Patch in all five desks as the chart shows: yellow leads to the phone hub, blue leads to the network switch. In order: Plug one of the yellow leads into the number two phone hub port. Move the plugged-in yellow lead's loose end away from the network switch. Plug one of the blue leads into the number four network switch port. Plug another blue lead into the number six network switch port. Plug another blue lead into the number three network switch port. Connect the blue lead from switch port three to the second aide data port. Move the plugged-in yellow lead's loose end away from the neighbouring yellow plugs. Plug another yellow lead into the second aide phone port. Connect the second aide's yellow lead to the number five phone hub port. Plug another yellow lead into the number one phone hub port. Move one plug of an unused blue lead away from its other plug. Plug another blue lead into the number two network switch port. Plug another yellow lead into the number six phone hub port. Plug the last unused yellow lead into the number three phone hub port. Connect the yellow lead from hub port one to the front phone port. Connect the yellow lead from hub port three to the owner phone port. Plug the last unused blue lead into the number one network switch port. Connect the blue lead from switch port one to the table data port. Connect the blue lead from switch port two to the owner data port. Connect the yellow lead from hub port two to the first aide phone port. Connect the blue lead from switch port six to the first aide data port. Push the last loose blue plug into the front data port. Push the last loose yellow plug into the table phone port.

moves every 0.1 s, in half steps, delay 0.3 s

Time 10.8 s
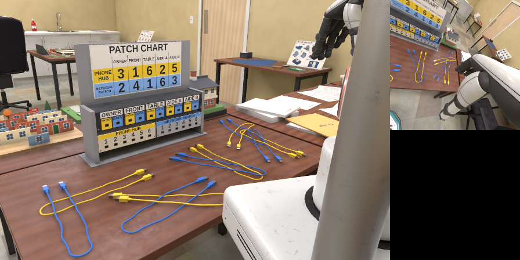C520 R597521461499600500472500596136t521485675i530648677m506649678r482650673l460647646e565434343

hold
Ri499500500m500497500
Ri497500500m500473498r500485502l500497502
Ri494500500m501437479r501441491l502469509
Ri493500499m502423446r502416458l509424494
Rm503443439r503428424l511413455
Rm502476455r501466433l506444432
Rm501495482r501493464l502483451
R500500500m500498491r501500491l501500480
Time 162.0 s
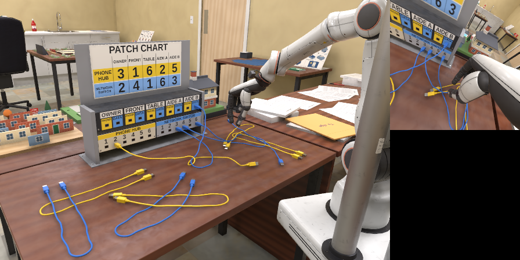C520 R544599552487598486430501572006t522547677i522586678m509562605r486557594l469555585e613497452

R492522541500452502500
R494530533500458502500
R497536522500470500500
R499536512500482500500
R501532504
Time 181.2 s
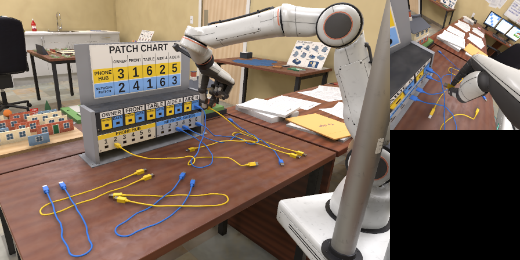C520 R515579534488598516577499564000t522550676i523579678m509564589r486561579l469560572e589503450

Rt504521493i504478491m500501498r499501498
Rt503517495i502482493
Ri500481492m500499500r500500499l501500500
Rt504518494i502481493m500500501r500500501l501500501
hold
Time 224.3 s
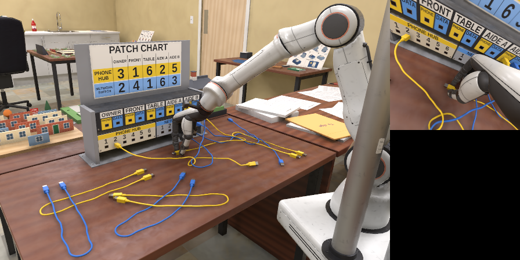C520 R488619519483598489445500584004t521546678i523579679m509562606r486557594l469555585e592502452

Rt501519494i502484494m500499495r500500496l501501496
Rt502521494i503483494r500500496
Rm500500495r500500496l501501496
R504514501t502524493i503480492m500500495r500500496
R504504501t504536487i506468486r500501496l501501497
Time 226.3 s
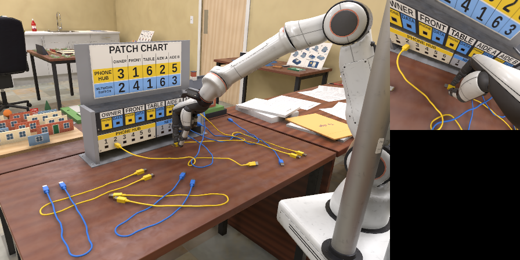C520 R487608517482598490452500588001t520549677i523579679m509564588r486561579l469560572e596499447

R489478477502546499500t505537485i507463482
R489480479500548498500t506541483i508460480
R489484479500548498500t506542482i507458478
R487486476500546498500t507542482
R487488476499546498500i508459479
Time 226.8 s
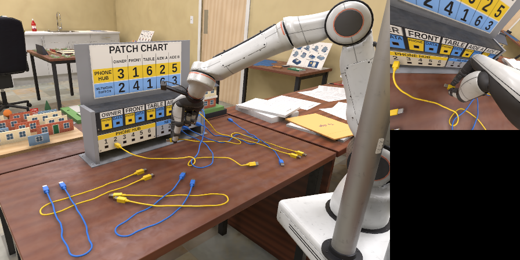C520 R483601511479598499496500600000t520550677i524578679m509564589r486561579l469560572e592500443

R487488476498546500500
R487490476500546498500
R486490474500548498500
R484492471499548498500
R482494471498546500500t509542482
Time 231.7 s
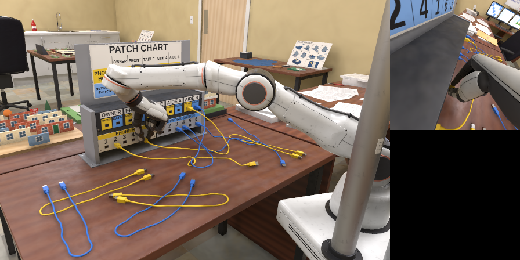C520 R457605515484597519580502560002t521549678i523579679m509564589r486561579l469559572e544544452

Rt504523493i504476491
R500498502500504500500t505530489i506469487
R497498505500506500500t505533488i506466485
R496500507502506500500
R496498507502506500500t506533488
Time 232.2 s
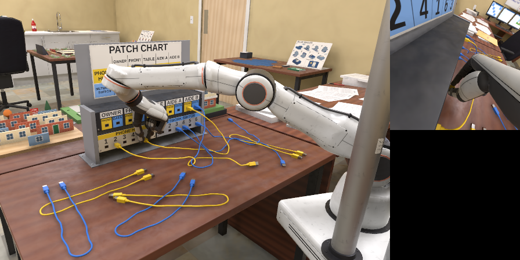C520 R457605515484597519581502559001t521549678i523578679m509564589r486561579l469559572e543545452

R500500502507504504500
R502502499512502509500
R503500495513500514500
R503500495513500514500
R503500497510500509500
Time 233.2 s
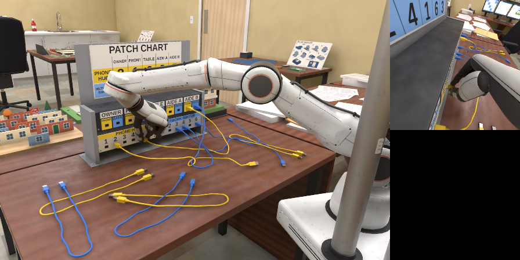C520 R457605516477592531583502555000t520550677i524579679m509564589r486561579l469559572e547538450

Ri501502500
R508500494500496500500t500499500i501502500
R511502488500492500500t500499500i500502500
R512502486500492500500t500497500i500505500m500500501r500500501l500500501
R511504488500490500500t501493499i498511499m500501505r500499502l500499502
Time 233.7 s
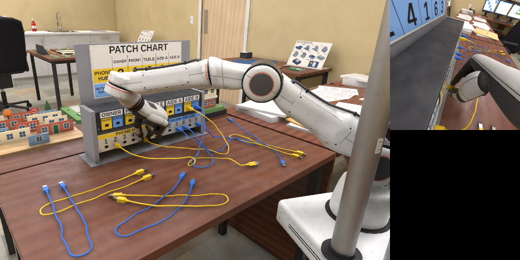C520 R457605515476592531582502557004t520547678i524581679m509564589r486561579l469559572e548536449

R511504488500490500500t501496499i498509498m500498509r500497509l501497508
R511502490500492498500t501499499i498504499m500498511r500498506l501498505
R508500494t500502500r500498509l501498508
Rt500502500i499498500m500500503r500499507l501499506
Rm499500503r500498505
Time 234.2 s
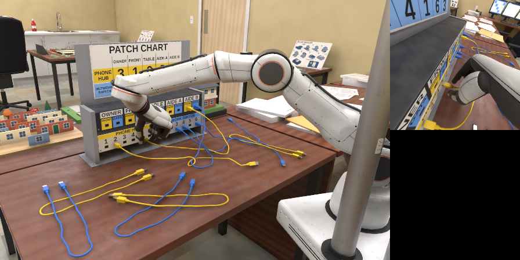C520 R460607512474592529577502563013t521542677i523591678m509563598r486559586l469557578e552529447

Rm499500503r500500503
Rt500504500i500497500m499500504l501500501
Rt500506500i500495500r500500501
Rt500506500
Rt500506500i500495500
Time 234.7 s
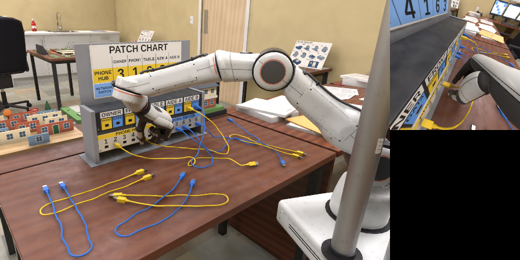C520 R460607512474592529577501564009t521545677i522589678m509562604r486557593l470555584e553529447

Rt500506500i501495500
Rt500505500i501495500
Rt500506500i501495500
Rt500501499i500495500
Rt500503499i500498499
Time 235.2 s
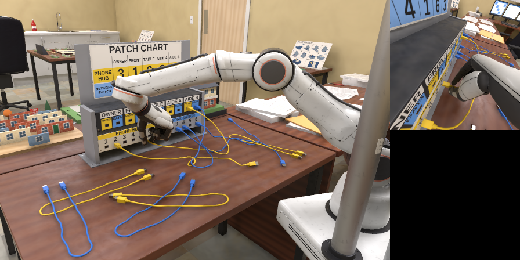C520 R460607512474592529577501564000t521554677i523580678m508562605r486557594l470555585e553529447

Rt502519494i503483494m501500498r500500498l500500498
Rt504534487i506469486m501500495r500500496l501500496
Rt505544480i508459479r500500496
Rm500500495r500500496l501501496
R498498500m500500496r500500496l501501496
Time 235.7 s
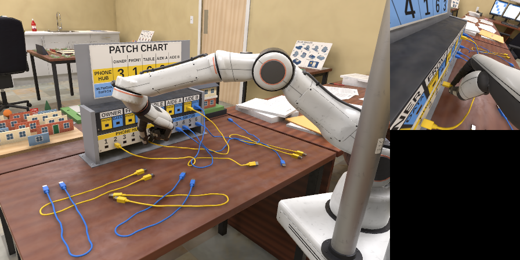C520 R460607512474592529577501564000t521556677i523578678m509562603r486557592l470555583e553529447

R494498500m500500496r500501496
R491496502m500500496r500501496l500501497
R491494504m500500496r500501496l500501497
R490494508501498502500m500500496r500501496l500501497
R489496510m500500496r500501496l500501497
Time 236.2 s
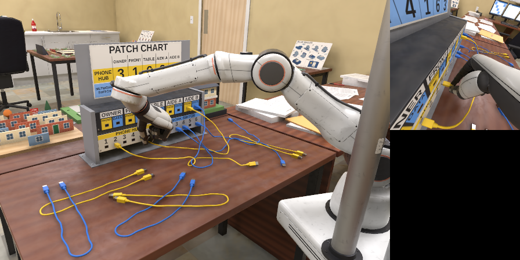C520 R459607512475592529578501563000t521558677i523579678m509563596r486557586l470557577e552530447

R489496510m500500496
R487494511m500501497r499502498l500501498
R484494515
R484494515
Rm500500499r500502499l500501500
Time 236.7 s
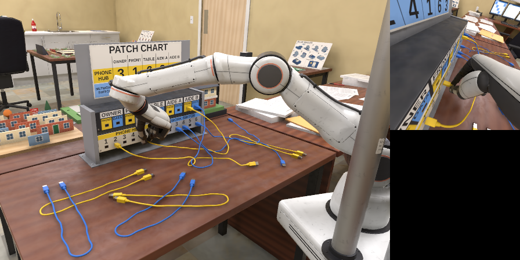C520 R458607512475592529578502563000t519559676i523580679m509563590r486559580l469559573e550532447

R486496513
hold
hold
R499498506t508534484i508461481m500500501r499500501l501499501
R506498500t505512494i503482492m500497505r500499502l501498505
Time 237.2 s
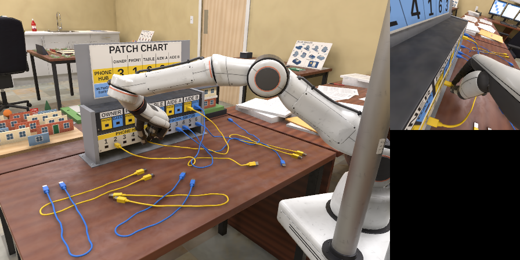C520 R457607512475593529578502562000t518559676i522581679m509564589r486561579l469560572e549533448

R506498500t504486500i500507498m500496510r500498507l501497509
R504492499t503477501i499517499m499499514r500497508l501497510
R504466493t502476501i498520500
R506444483t500485501i498514501r500500503l501499504
R520446470t500496500i499504501m500500502r500500503
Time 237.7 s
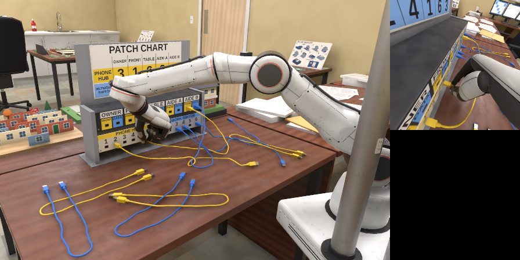C520 R458606512474592529577502564011t522543676i522590677m509561602r486558587l469556582e551530447

R532464461t500501500i500499500m500500501r500500503
R530474464t500502500i500498500r500500503
R520482478r500500502
R511492490r500499502
hold
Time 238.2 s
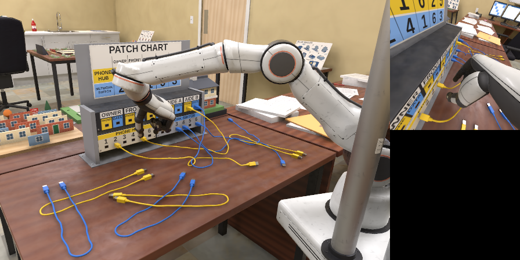C520 R463595504473592529577502564023t521535677i522598678m509562605r486558592l470555585e558522443

hold
hold
B499503500
B496510500
B491521500
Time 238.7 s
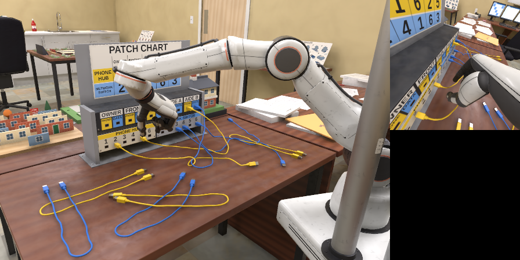C520 R464594504474592529577502564022t521536677i522597678m509562605r486557593l470555585e559521443

B486532500
B482541500
B479548501
B477554501
B475558500
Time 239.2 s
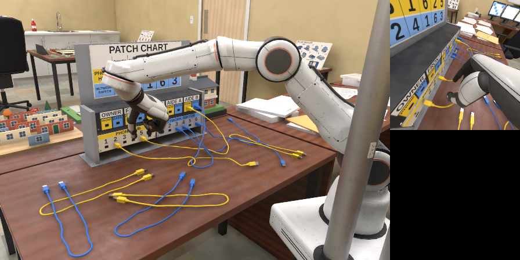C520 R453594495474592529577502564022t521536677i522597678m509562605r486557593l470555585e547521434

B475559500
B475558501
B477554501
B479549500
B482543500
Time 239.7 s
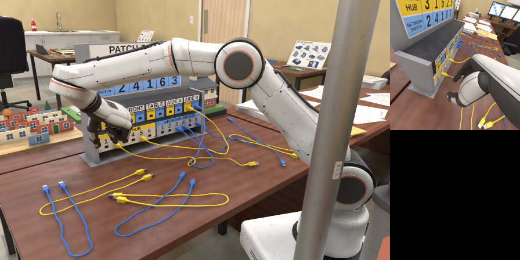C520 R423594470474592529577502564022t521536677i522597678m509562605r486557593l470555585e521521412

B485535500
B490525501
B495513501
hold
hold
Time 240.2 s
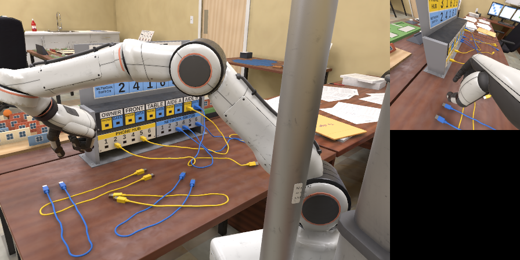C520 R407594457474592529577501564022t521536677i522597678m509562605r486557593l470555585e503521397

hold
hold
hold
hold
hold
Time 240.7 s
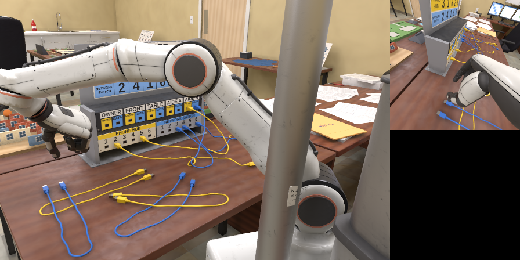C520 R407594457474592529577502564022t521536677i522597678m509562605r486557593l470555585e502521396

R520498503
R538498505500502500500
R552496507498512500500
R556496508497526497500
R557498510497538497500
R555500510497544495500
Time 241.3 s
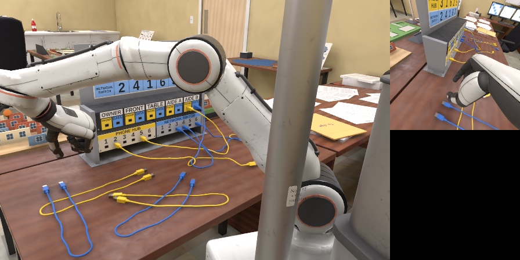C520 R412594458474592529578502563022t521536677i522597678m509562605r486557593l470555585e506517397

R553500509495546495500
R549502510495546497500
R547504510495548497500
R545504509493548496500
R541506508492546498500
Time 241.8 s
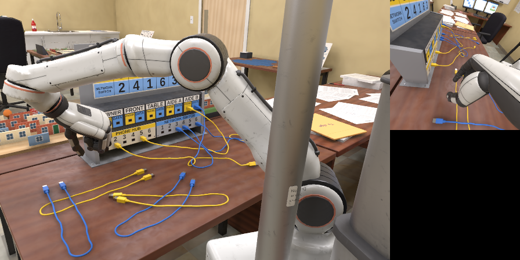C520 R429594460489594533596502526022t521536677i522597678m509562605r486557593l470555585e504520401

R543508511494546499500
R543508511494546499500
R543510509494546499500
R543510509494546500500
R545512509494546500500
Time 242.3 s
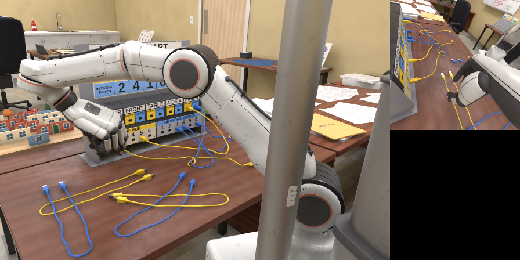C520 R441596463504596529599501483022t521536677i522597678m509562605r486557593l470555585e501526409

R547512510493546502500
R549516510493546502500
R553520509495546503500
R553528509495544503500
R541536508495536505500
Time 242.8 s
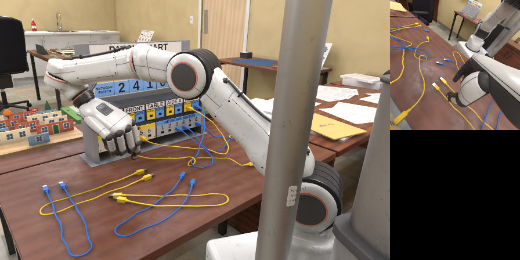C520 R453600465513597520582501442022t521536677i522597678m509562605r486557593l470555585e504527419

R528542505497524503500
R515540499498512501500
R505530497
R502514499
hold
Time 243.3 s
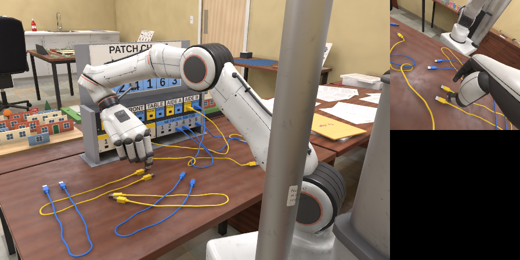C520 R462609467516598513562500422022t521536677i522597678m509562605r486557593l470555585e509525424

R502496500
hold
R502498499t500503500i500498500
R505502497t500501500i500499500
R507504496502498500500t500501500m500500499r500500499l500500499
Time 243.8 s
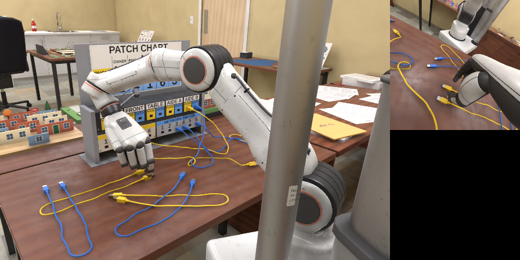C520 R462612467516598512562500422022t521536677i522597678m509562605r486557593l470555585e509526425

R507506496502496500500t500503500i500496500m500500501r500500501l501500500
R508504494500496500500t500501500i500499500m500500499r500500499
R510506494498496500500t500502500i500498500m500500501r500500501l500500501
R507506496i500499500m500501500l500501500
R505506497500498500500m500500499r500500499l500500499
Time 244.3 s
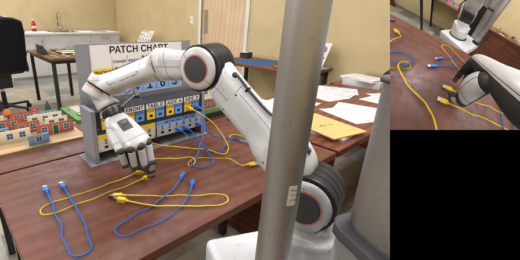C520 R463614466516598513564500423018t522539677i522595678m509561605r486557593l470555584e510524424

R502508499m499500500r499500500l501500500
R502508499t500501500m500500499r500500499l500500499
R502508499i499499500m500500501r500500501l500500501
R502506499m501500500r500500499l500500499
R502506499m500500501r500500501l501500501
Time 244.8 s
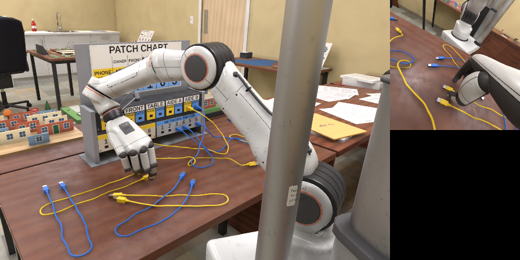C520 R464616465516598513565499424017t522540677i522594678m509562605r486557593l470555584e510525424

R502508499i500499500
R502508499
R502506500
R502498499t499500500
Rt499499500
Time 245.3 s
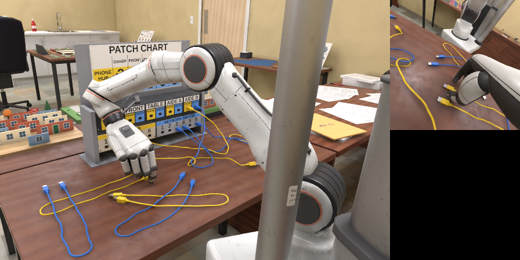C520 R464619465516598513565500424016t522541677i522593678m509562605r486557594l470555585e509525424

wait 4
R502502500t500504500i500494500
R502504500
Rt500504500i500494500
R502504499500500500500t500505500i501493500
Ri501494500
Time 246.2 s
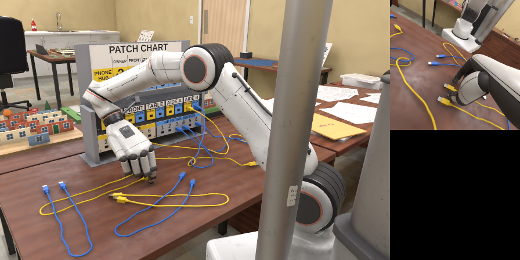C520 R464619466515598513565500424012t521542677i522589679m509562605r486557594l470555585e509525424

R505506497t500505500i501493500
R504506499500504500500t500505500i501492499
R502508500500506500500t500505500i501492499
R501512502t500506499i501492499
R504514499t500503499i501495498r500500499l500500499
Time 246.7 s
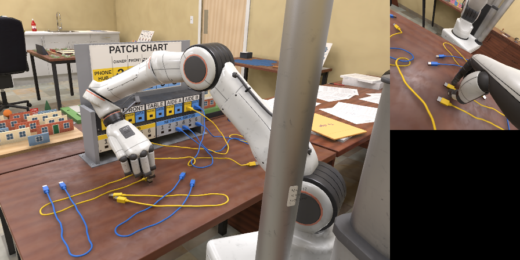C520 R464619465515598513564500423004t522547677i523582679m509562605r486557594l470555585e509525424

Rt500508497i501490496m500500496r500501496l500500497
R504514501t501514495i502486494r500500496l501500496
Rt501514496i502485495m500500495r500500496l501501496
Rm500500495r500500496l501501496
R504510499t501518495i503482494r500500496l501501496
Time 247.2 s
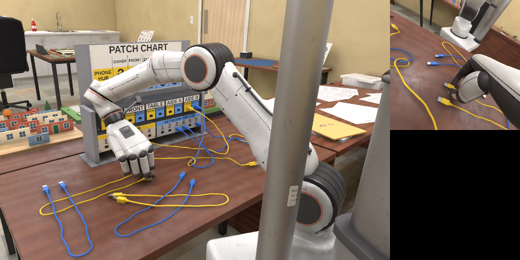C520 R464619465515598513563501422001t522548676i523579678m509562602r486557590l470556582e509525424

R504502499t503530489i506471487m500500496r500501496l500501497
R504490499t504538484i507463481m500500496r500501496l500501497
R504476499t504539484m500500496r500501496l500501497
R502468500t504533488i506469486m500500496r499501496l500501497
R502478500t503525492i504475490m500500496r499501496l500501497
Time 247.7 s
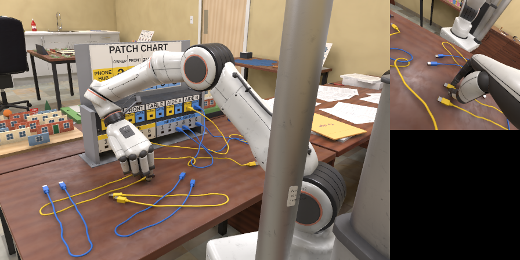C520 R464618465516598513563500422000t521549676i523578678m509562596r486558585l470557577e510525424

R502492499t504520494i503481493m500501496r499501496l500501497
R502498499t503518494i503482493m500501496r500502498l500501498
Rm500501497
Rm500501499r500502499
hold
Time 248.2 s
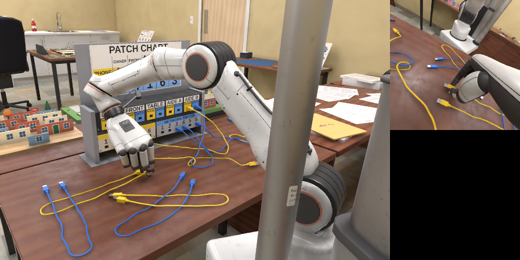C520 R464614465516598513563500422001t521549676i523579678m509563589r486560579l469559572e510524424

R500486500
R496470501
R491464502500492500500
R489470503500478500500t504519494
R487476503500466500500t504523493i504477491r500501500
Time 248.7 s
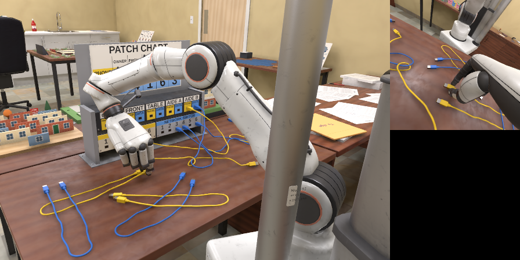C520 R463610466515598513564500423001t521549676i523578678m509564589r486561579l469559572e510524423

R485478502500458498500t505527491i505473489
R487480503500456498500t505531488i506470486
R487482503500456500500t506535486i507466484
R489484503502456500500t506538484i508462481
R489486503502456499500
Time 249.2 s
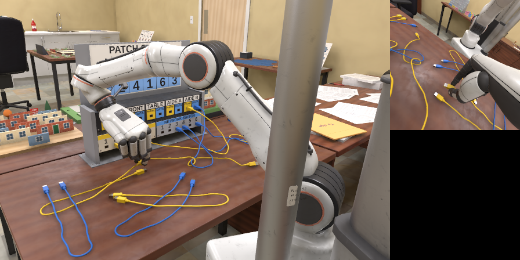C520 R459604467510598517586500450001t521549676i523578678m509564589r486561579l469559572e509523419

R489484503502454499500
R489486503500456500500t506538484
R489486503500456500500
R489486503500456500500
R489486503502456500500
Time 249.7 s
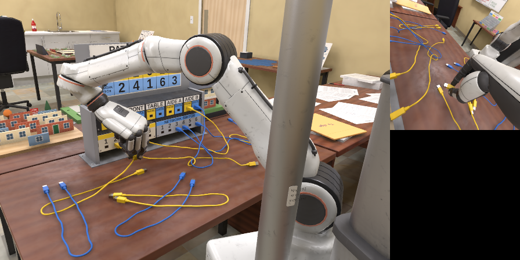C520 R455601469502598519600500491000t521550676i523578678m509564589r486561579l469559572e510518412

R488486505502456500500
R486486505500456500500
R484486504500456500500
R484488506501456502500
R481490510501456502500
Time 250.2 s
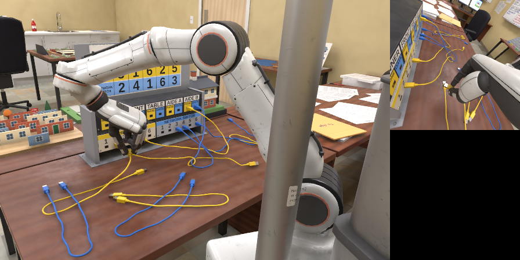C520 R451598470495598519596499529000t521550676i523578678m509564589r486561579l469559572e516511406

R478498513500462500500
R480506516500472500500
R483514518501484502500
R487516517
R493512511i507463482
